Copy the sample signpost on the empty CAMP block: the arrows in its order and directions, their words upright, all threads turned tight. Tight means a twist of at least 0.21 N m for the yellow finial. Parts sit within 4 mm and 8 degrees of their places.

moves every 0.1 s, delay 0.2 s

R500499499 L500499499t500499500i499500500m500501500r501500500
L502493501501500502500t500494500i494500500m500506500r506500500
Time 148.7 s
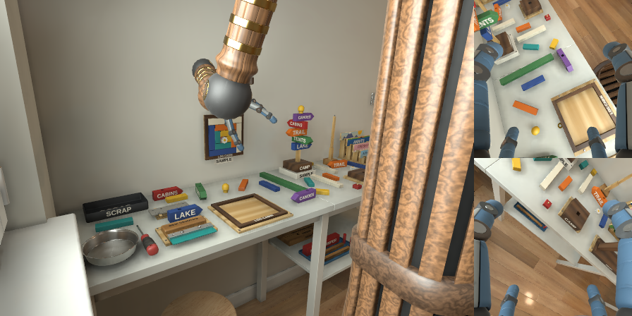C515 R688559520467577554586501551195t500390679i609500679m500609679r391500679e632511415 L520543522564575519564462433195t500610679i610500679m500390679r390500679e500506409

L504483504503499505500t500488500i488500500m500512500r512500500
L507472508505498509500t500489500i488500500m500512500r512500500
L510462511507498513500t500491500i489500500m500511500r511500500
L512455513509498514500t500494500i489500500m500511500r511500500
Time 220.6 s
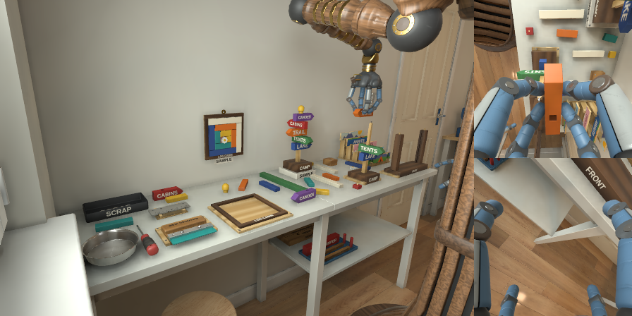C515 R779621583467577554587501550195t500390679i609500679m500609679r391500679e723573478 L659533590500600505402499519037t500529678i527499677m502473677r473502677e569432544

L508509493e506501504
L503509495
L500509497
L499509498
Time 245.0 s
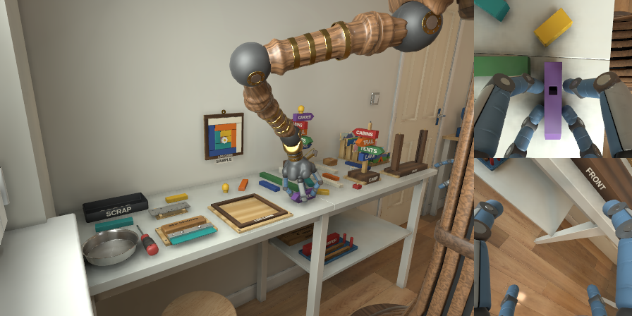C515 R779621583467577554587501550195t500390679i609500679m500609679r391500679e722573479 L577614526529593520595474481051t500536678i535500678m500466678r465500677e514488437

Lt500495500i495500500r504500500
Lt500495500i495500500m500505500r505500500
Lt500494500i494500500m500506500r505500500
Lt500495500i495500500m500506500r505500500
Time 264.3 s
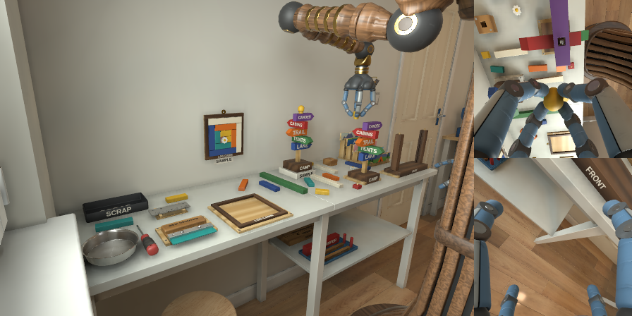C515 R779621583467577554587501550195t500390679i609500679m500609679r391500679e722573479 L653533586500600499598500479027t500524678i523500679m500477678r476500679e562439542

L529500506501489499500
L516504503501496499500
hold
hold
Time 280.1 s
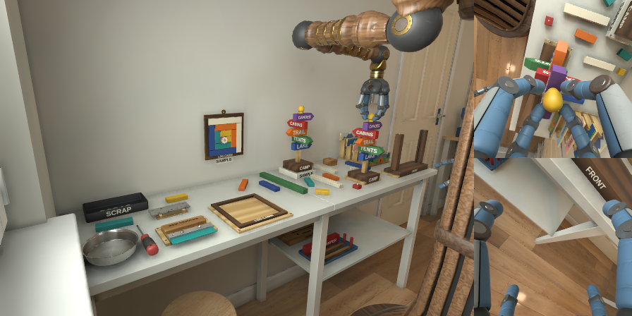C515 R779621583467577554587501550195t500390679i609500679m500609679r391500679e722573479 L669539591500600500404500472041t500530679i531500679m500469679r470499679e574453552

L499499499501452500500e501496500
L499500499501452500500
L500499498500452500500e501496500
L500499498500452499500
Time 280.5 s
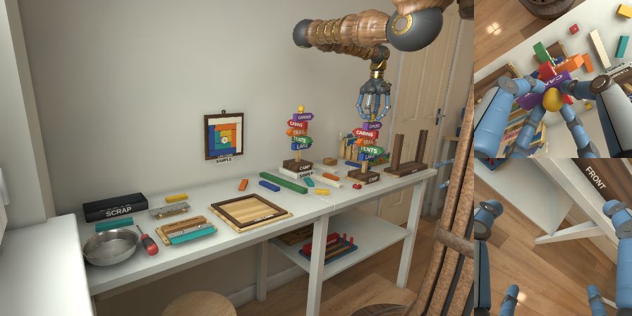C515 R779621583467577554587501550195t500390679i609500679m500609679r391500679e722573479 L669539591499600500440500420041t500530679i531500679m500469679r470499679e574452552

L499499499501452500500e501496500
L499499499500452500500e501495500
L499499498500452500500
L499499498501452500500e501496500
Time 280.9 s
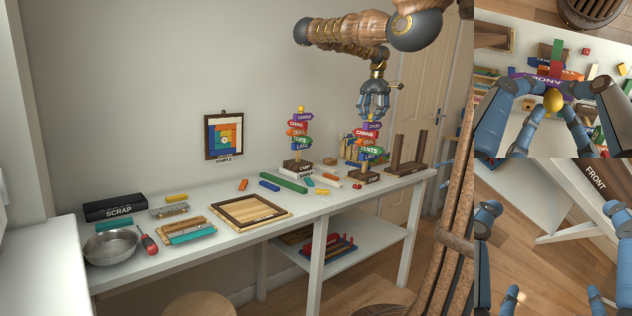C515 R779621583467577554587501550195t500390679i609500679m500609679r391500679e722573479 L669539591499600500518500402041t500530679i531500679m500469679r470499679e575449552

L500499498501452500500e502494500
L500499499500452499500
L499499499500452499500e502496500
L499499498500460500500
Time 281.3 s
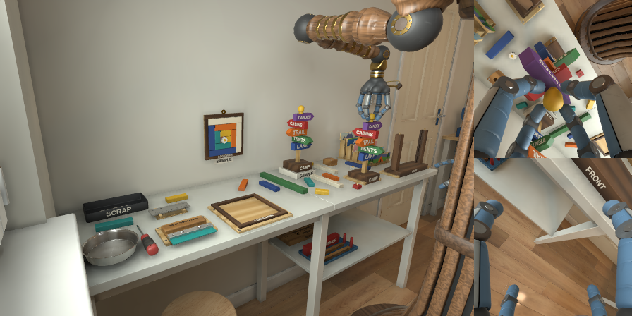C515 R779621583467577554587501550195t500390679i609500679m500609679r391500679e722573479 L669539591499600500574501432041t500530679i531500679m500469679r470499679e575447552

L500499498501479500500
L500499498501494500500
hold
hold
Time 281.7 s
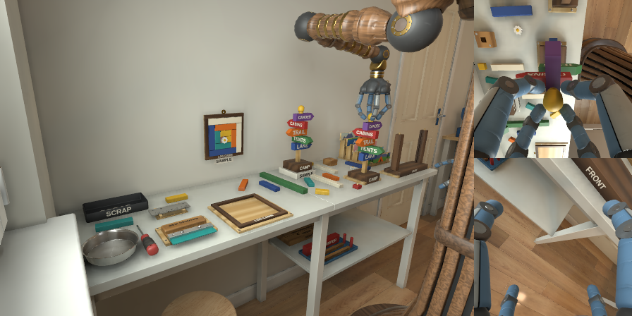C515 R779621583467577554587501550195t500390679i609500679m500609679r391500679e722573479 L669539591500600500598500482041t500530679i531500679m500469679r470499679e575446551

hold
L499500499500502500500t500499501i497500500m500502500r502501500
L499500499500504500500t500496501i494500500m500505500r506501500
L499499498500505500500t500495500i494500499m500505500
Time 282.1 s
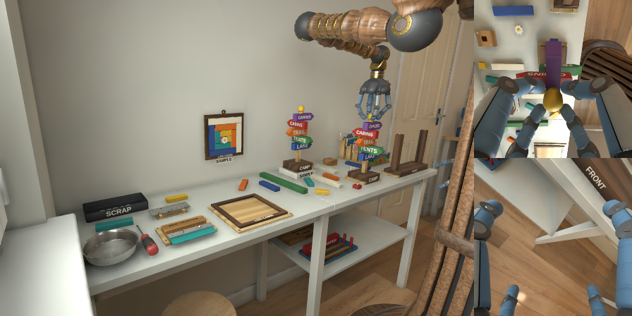C515 R779621583467577554587501550195t500390679i609500679m500609679r391500679e722573479 L669539591500600500598500481041t500530679i530500679m500469679r470500679e575446551

L499499498500505500500t500494500i493500500m500506500r506500500
L500499498500507500500t500494500i494500500m500506500r506500500
L500499499500512500500t500494500i497500500m500506500r503500500e499501500
L500500499500527500500t500498499i496501498m500503499r504500498
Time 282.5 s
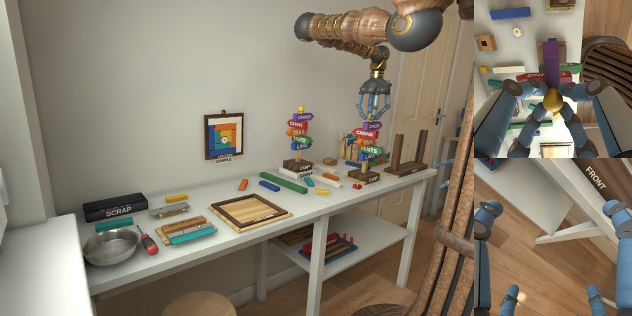C515 R779621583467577554587501550195t500390679i609500679m500609679r391500679e722573479 L669539591500600500596500474030t500525679i524500680m500475679r475500680e575446551

L499500498500540500500t500495496i491501495m500508495r509500495e498506500
L499500498500546500500t500492495i486501493m501512493r514500493e499504500
L499500499500547500500t500490495i486501493m501513493r515499493
L500499498500547500500i486501493r514499493e498506500
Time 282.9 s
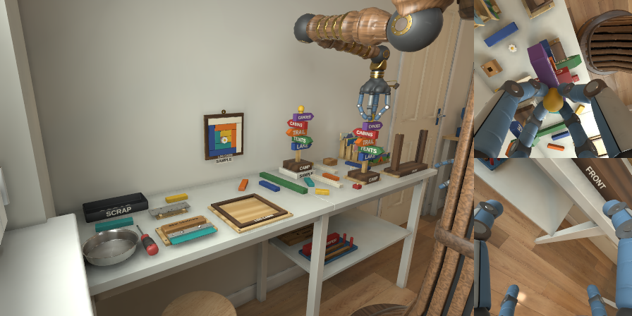C515 R780621583467577554587501550195t500390679i609500679m500609679r391500679e722573479 L669539591500600500575500434028t500524679i523499679m500476679r476501680e575448551

L499499498500547500500
L499499499500547500500e501505501
L499499499500547500500
L500499499500547500500e501504501
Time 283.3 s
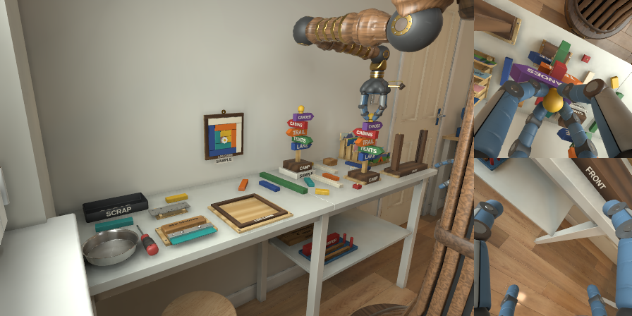C515 R779621583467577554587501550195t500390679i609500679m500609679r391500679e722573479 L669539591500600500504500400027t500523679i523499679m500477679r477500679e574450551

L500499498500547500500
L499499498500548500500e502502501
L499499498500548500500
L500499499500547500500
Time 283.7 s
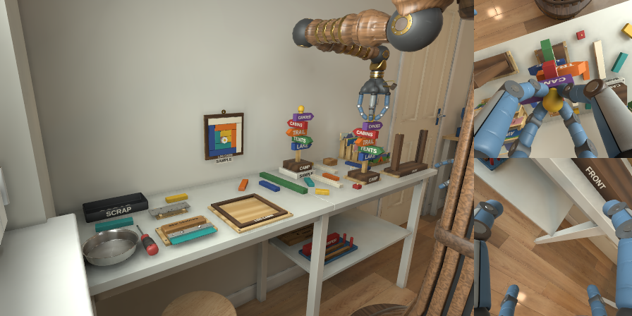C515 R779621583467577554587501550195t500390679i609500679m500609679r391500679e722573479 L669539591500600500437500423027t500523679i523499679m500477679r477500679e574452551

L500499499500547500500e501504501
L499499498500547500500
L499499498500547500500e502502501
L499499498500547500500
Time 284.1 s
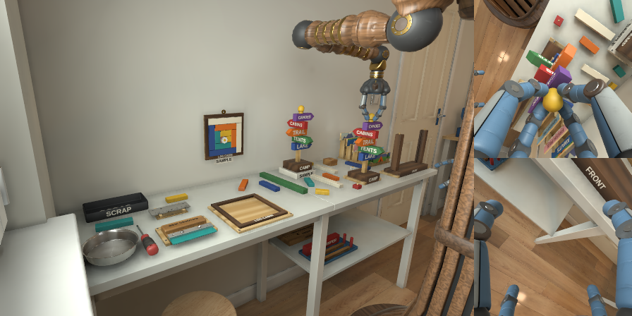C515 R779621583467577554587501550195t500390679i609500679m500609679r391500679e722573479 L669539592500600500403500475027t500523679i523499679m500477679r477500679e574453552

L499499499501547500500e500501500
L499499498501547500500
L500499498500547500500e502502501
L500499498500547500500
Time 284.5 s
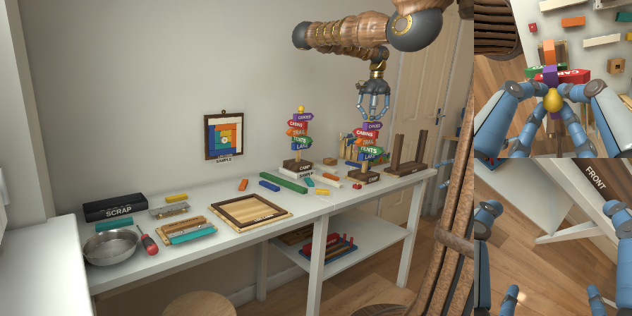C515 R779621583467577554587501550195t500390679i609500679m500609679r391500679e722573479 L669539591500600500415500553027t500523679i523499679m500477679r477500679e573455551

L499499499500547500500e499504500
L499499499500547500500
L500500499500547500500e502502501
L500499498500547500500
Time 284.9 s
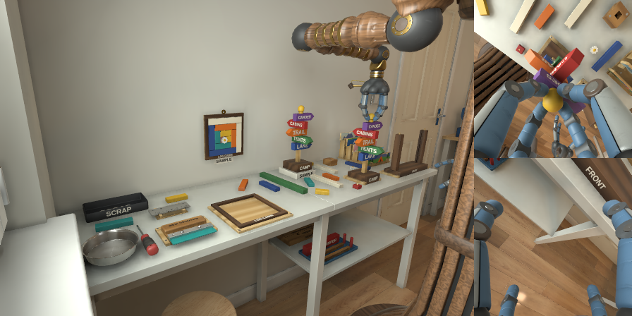C515 R780621583467577554587501550195t500390679i609500679m500609679r391500679e722573479 L669539591500600499462500592027t500523679i523499679m500477679r477500679e573456552

L499499498500547500500e500501500
L499499498500547500500
L499499498500547500500e500501500
L500499498500548499500
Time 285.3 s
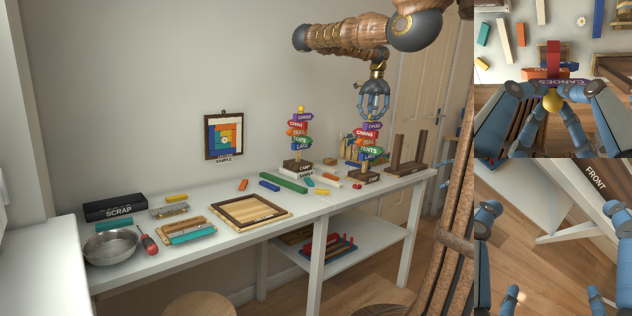C515 R780621583467577554587501550195t500390679i609500679m500609679r391500679e722573479 L669539591499600500540501591027t500523679i523499679m500477679r477500679e574457552

L500499498500544499500e500501500
L499499499500527500500
hold
L499499498500501500500
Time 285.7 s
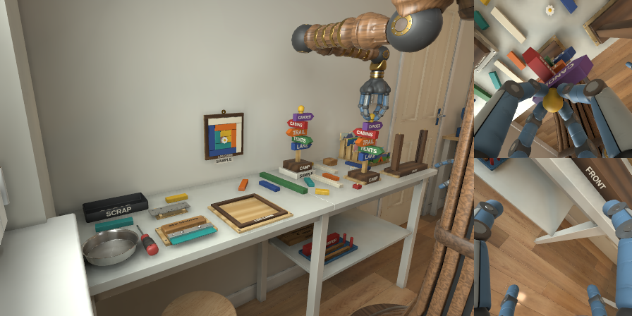C515 R779621583467577554587501550195t500390679i609500679m500609679r391500679e722573479 L669539591500600500585500553027t500523679i523499679m500477679r477500679e573457552

hold
hold
L500499499501498500500t500494497i489501495m500510495r510500495
L500499499501493500500t500498499i496500499m500503499r504500499
L499499498500477500500t500501500i501500500m500499500r499500500
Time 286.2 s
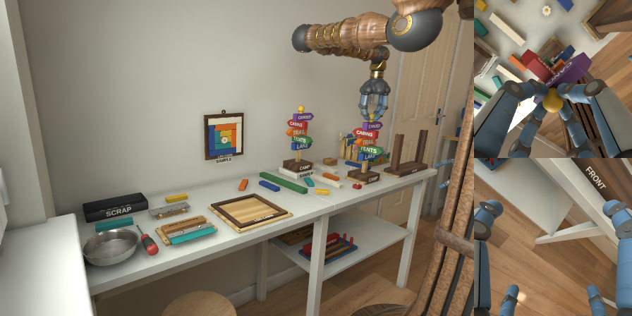C515 R779621583467577554587501550195t500390679i609500679m500609679r391500679e722573479 L669539591500600500585500552027t500523679i523500679m500477679r477500679e573457552

L499500498500461500500t500501500m500499500r499500500e500500500
L499500499500454500500t500502499i502499499m499498499r498500499
L500499499500452500500t500502500i502499500m499498500r498500500e500498500
L500499498501452500500t500505500i506500500m500494500r494501500
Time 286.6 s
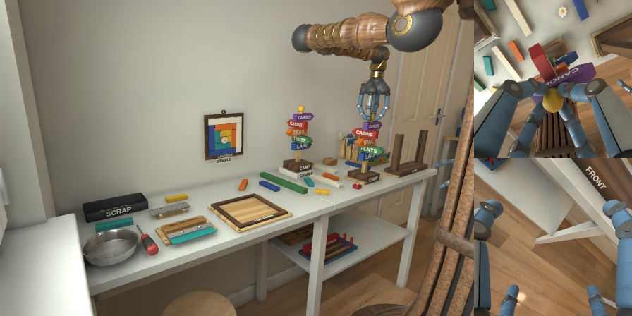C515 R779621583467577554587501550195t500390679i609500679m500609679r391500679e722573479 L669539591500600500549500587031t500525679i525500680m501475679r475500680e573457552

L500499498501452500500t500505500i506500500e500498500
L499499498500452500500m500496500
L499499499500452500500e500499500
L500500499500452500500i500501500
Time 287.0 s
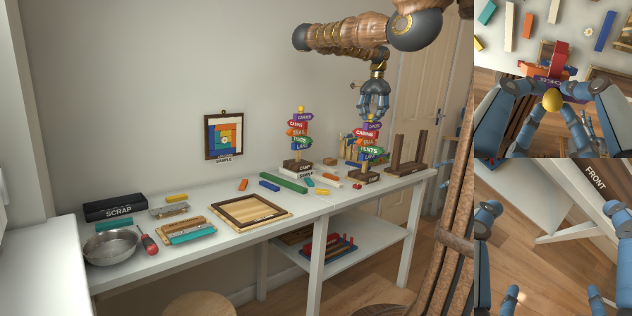C515 R780621583467577554587501550195t500390679i609500679m500609679r391500679e722573479 L669539591500600500478500597041t500530679i530499679m500469679r469500680e573456552

L500499498500452500500r500500499e500498500
L499499498501452500500
L499499499501453500500e501495500
L500499498500453500500
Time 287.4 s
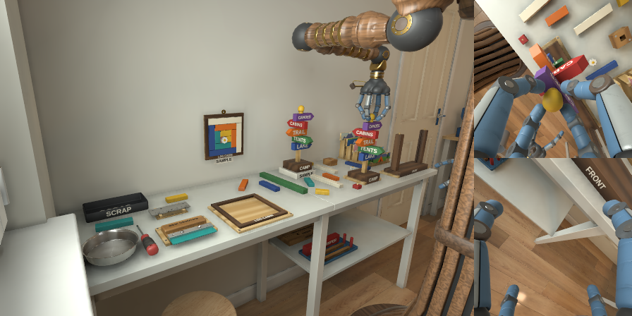C515 R780621583467577554587501550195t500390679i609500679m500609679r391500679e722572479 L669539591500600500418500557042t500531679i531500679m500469679r469500679e574455552

L499499499500452500500e500499500
L499500499500452500500e500499500
L499499499500452500500
L500499498500452500500e501496500
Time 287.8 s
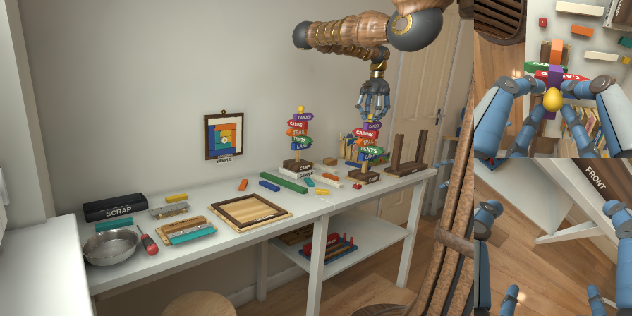C515 R780621583467577554587501550195t500390679i609500679m500609679r391500679e722573479 L669539591500600500400500497042t500531679i531500679m500469679r469500679e574454552

L499499498501452500500
L499499498501453500500e501496500
L500499498500453499500
L500499499500452499500e500499500
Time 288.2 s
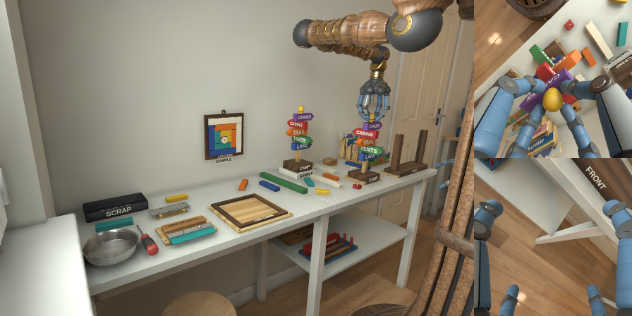C515 R779621583467577554587501550195t500390679i609500679m500609679r391500679e722573479 L669539591499600500427500431042t500531679i531500679m500469679r469500679e574452552

L499499499500452500500
L499499499500452500500e501495500
L499499498500452500500
L499499498501453500500e501496500
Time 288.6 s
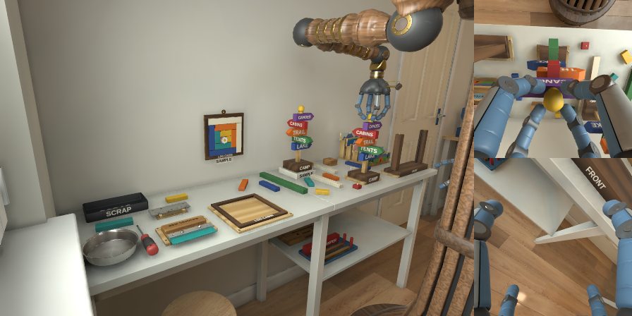C515 R779621583467577554587501550195t500390679i609500679m500609679r391500679e722573479 L669539591500600500492500400042t500531679i531500679m500469679r469500679e574451552

L500500498501453500500
L500499498500452500500e501496500
L499499499500452500500
L499499499501452500500e502495500
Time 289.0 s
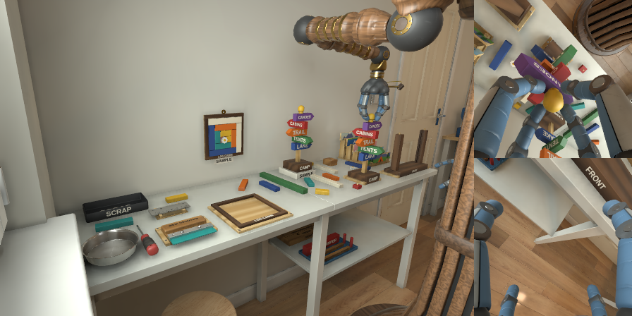C515 R779621583467577554587501550195t500390679i609500679m500609679r391500679e722573479 L669539591500600500567500426042t500531679i531500679m500469679r469500679e575449552

L500499498501456500500
L500499498500473499500
L499499498500490499500
hold
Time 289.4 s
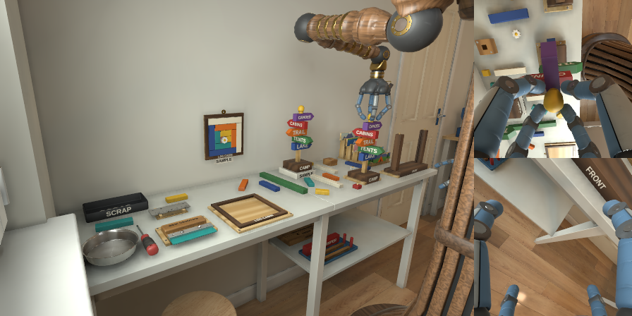C515 R779621583467577554587501550195t500390679i609500679m500609679r391500679e722573479 L669539591499600500597501475042t500531679i531500679m500469679r469500679e575447552

hold
L500500498500503500500t500497500i496500500m500503500r502500500e503498501
L500500498500505500500t500495500i494500500m500505500r504500500
L500499499500505500500i494500499m500505500r504500500
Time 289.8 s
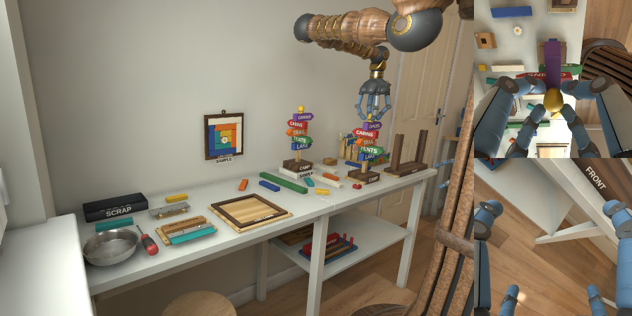C515 R779621583467577554587501550195t500390679i609500679m500609679r391500679e722573479 L669539591500600500597500477041t500530679i530500679m500469679r469500679e575447551

L499499499500505500500t500495500i494500499m500506499r505500500
L499499498500507500500t500495500i494500500m500506500r505500500
L499499498500512500500t500495500m500505500r505500500
L499499498500526500500t500499499i498500499m500502499r502499499e499502500
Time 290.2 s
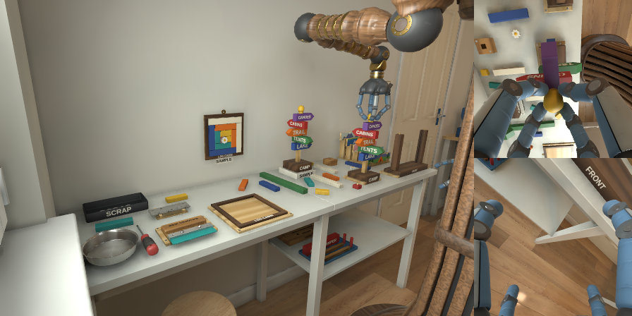C515 R780621583467577554587501550195t500390679i609500679m500609679r391500679e722573479 L669539591500600500595500470030t500525679i524500679m500475679r474500679e575447551

L500500499500540500500t500496497i493500495m500508495r507499496
L500500499500546500500t500493496i489500493m501512493r512499494e500507501
L499499498500547500500t500492496i488500493m501513493r512499494
L499499498500548500500e499504500
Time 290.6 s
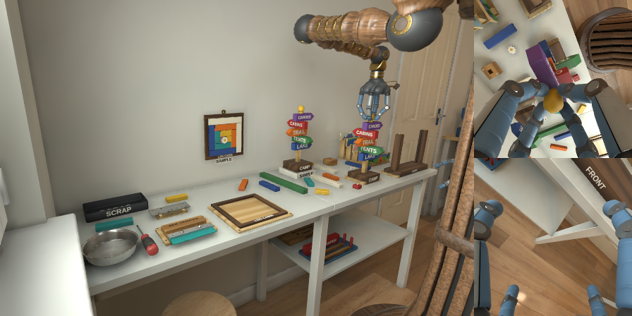C515 R780621583467577554587501550195t500390679i609500679m500609679r391500679e722573479 L669540591500600500572500431028t500523679i522500679m500476679r475501679e575448551

L499499499500548500500
L500499499500547500500e501504501
L500499499500547500500
L499499498500547500500e499503500
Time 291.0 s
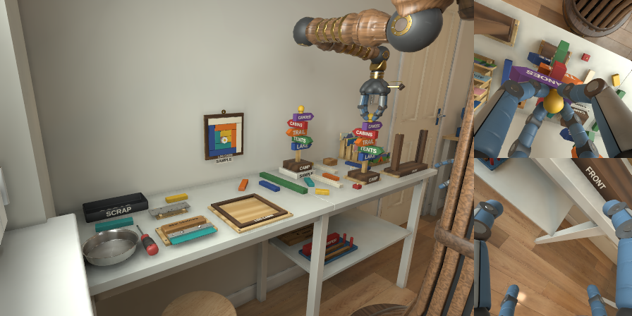C515 R779621583467577554587501550195t500390679i609500679m500609679r391500679e722573479 L669540591500600500509500400027t500523678i522500678m500476678r475501678e574450552

L499499498500547500500
L499499499500547500500e499504500
L499499499500547500500
L500499498500547500500e499504500
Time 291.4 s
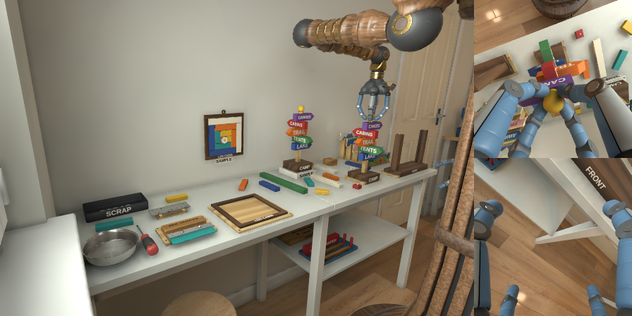C515 R779621583467577554587501550195t500390679i609500679m500609679r391500679e722573479 L669540591500600500434500425027t500523678i522500678m500476678r475501678e574452552

L500499498500547500500e500501500
L500499499500547500500
L500499498500547500500e499505500
L499499498500547500500e499503500
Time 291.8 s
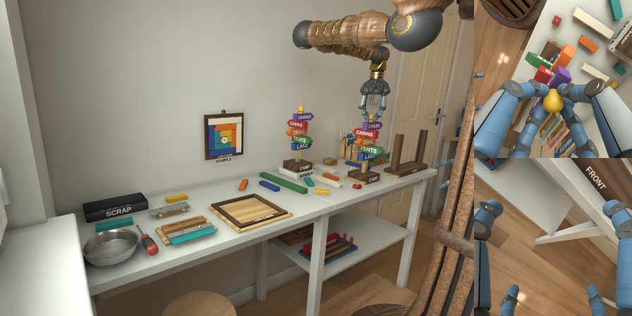C515 R779621583467577554587501550195t500390679i609500679m500609679r391500679e722573479 L669540591500600500401500487027t500523678i522500678m500476678r475501678e574454552

L499499498500547500500i489501494r512498494
L499499499500547500500e500502500
L499499499500547500500
L500499498500547500500e500501500
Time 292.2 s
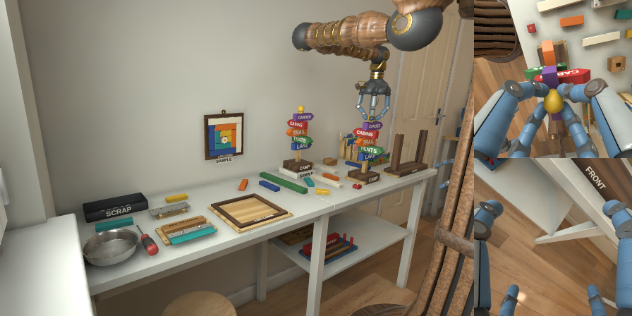C515 R779621583467577554587501550195t500390679i609500679m500609679r391500679e722573479 L669540591500600500417500555027t500523678i522500678m500476678r476501678e574455552

L500499498500547500500
L499499498500548500500e500502500
L499499498500548500500
L499499499500547500500e500502500
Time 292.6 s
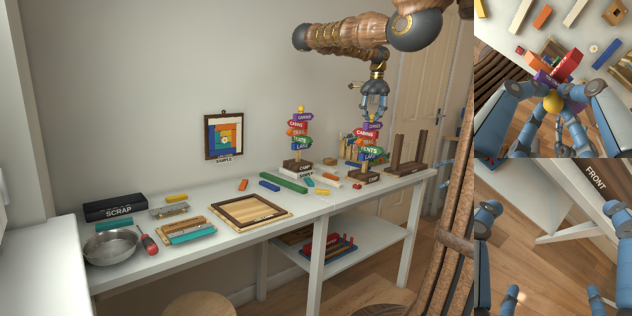C515 R779621583467577554587501550195t500390679i609500679m500609679r391500679e722573479 L669540591500600500474500597027t500523678i522500678m500476678r476501678e573456552

L500499499500547500500
L500499498500547500500e499503500
L500499498500547500500
L499499498500547500500e500501500
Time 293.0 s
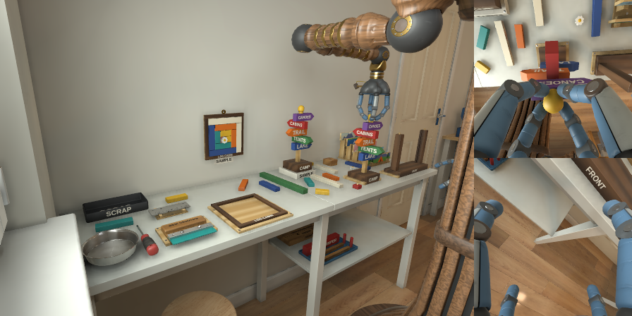C515 R780621583467577554587501550195t500390679i609500679m500609679r391500679e723573479 L669540591500600500544500590027t500523678i522500678m500476678r476500678e573457552

L499499498500544500500
L499499499500527500500
L499499499500509500500
hold
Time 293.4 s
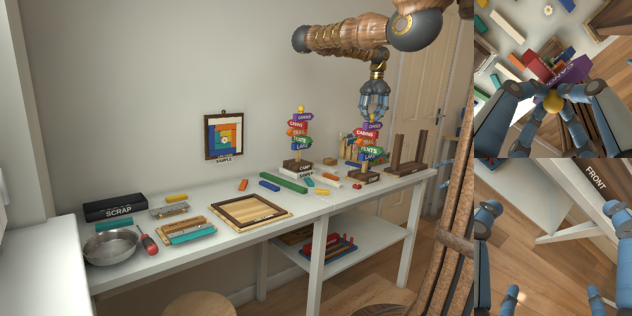C515 R779621583467577554587501550195t500390679i609500679m500609679r391500679e722573479 L669540591500600500587500550027t500523678i522500678m500476678r476500678e573458552

hold
hold
hold
L499499498
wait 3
L499499498500498500500t500496498i494500497m500506497r506499497
L499498498500494500500t500501500i499500500m500501500r501500500
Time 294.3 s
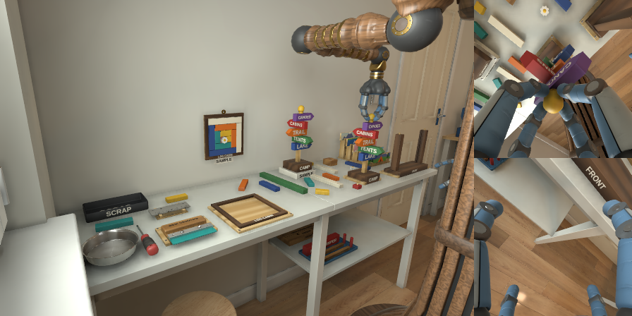C515 R779621583467577554587501550195t500390679i609500679m500609679r391500679e722573479 L669540591500600500587500549027t500523678i522500678m500476678r476500678e573458552

L499499498501478500500i501500500m500499500r499500500e501495500
L500499499501462500500t500502500i501500500m500499500r498500500
L500499498500455500500t500502500i502499500m499498500r498500500
L500499498500454500500t500503500i503499500m499497500r497500500e502498501
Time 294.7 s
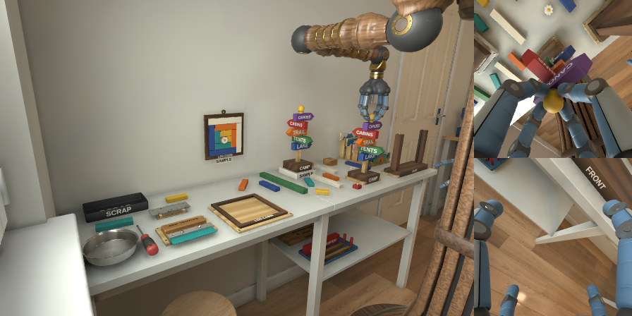C515 R779621583467577554587501550195t500390679i609500679m500609679r391500679e722574479 L668540591500600500573500568030t500524679i524501679m501475679r474500679e573457551

L499500499500454500500t500505500i506500500m500495500r495500500
L499499499500455500500i505500500m500496500r497500500e500498500
L499499498500455500500i504500500
L500499498501454500500e500499500
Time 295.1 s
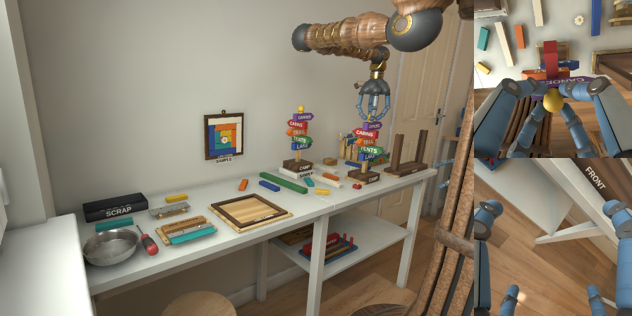C515 R780621583467577554587501550195t500390679i609500679m500609679r391500679e722573479 L669540591500600500512500599038t500529679i528500679m500471679r470500679e573456551

L500499498501454500500e500499500
L500499499500454500500e500498500
L499499499500454500500
L499499499500454500500e500499500
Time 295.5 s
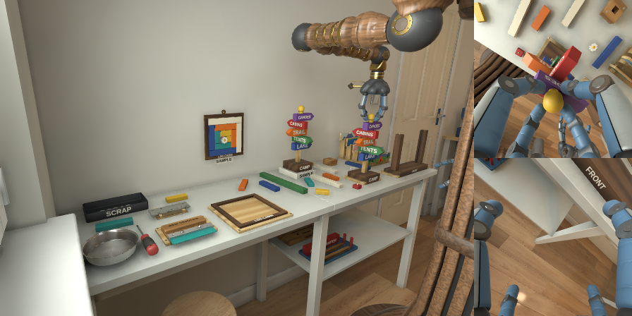C515 R779621583467577554587501550195t500390679i609500679m500609679r391500679e722573479 L669540591500600500453499588041t500530679i530500679m500470679r470500679e573456551

L499499498500454500500e501495500
L500499498500454500500
L500499498500455500500e500499500
L499500499500455500500
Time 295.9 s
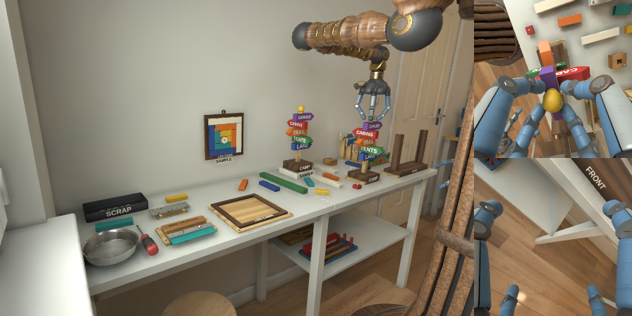C515 R779621583467577554587501550195t500390679i609500679m500609679r391500679e722573479 L668540591500600500404500528041t500530679i530500679m500470679r470500679e574454552

L499500499501454500500e500499500
L499500498501453500500e501496500
L499499498500452500500
L500499498500452499500e500499500
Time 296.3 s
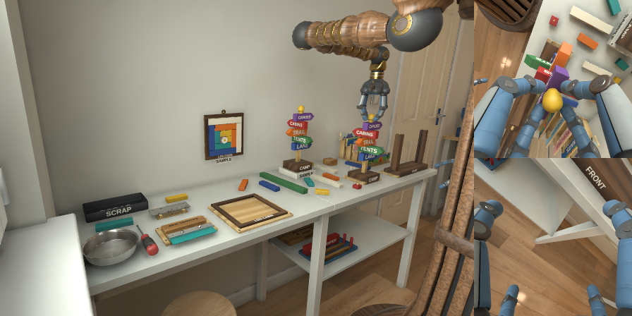C515 R780621583467577554587501550195t500390679i609500679m500609679r391500679e722573479 L669540591500600500405500468041t500530679i530500679m500470679r470500679e574454552

L500498499500452499500
L499499499500452500500e501496500
L499500498500452500500
L499499498500452500500e501496500
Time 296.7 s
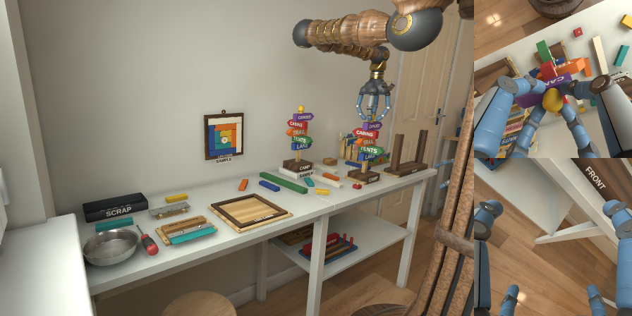C515 R780621583467577554587501550195t500390679i609500679m500609679r391500679e722573479 L669540591500600500459500409041t500530679i530500679m500470679r470500679e574452551

L499498498500452500500
L499499499501452500500e501496500
L500500499501452500500
L500499498500452500500e501496500
